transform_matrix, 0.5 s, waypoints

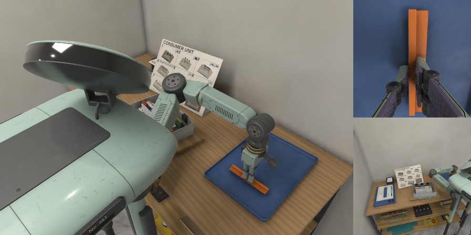R 543 -239 37, 0 0 -100, -99 11 0, 9. Base. Camera -88 -453 829, 57 53 -63, 65 -76 -4
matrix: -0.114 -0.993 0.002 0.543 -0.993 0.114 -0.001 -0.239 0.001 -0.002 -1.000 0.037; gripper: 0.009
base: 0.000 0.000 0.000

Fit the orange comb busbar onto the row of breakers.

matrix: 0.117 -0.993 -0.001 0.538 -0.993 -0.117 0.002 -0.196 -0.002 0.001 -1.000 0.114; gripper: 0.004
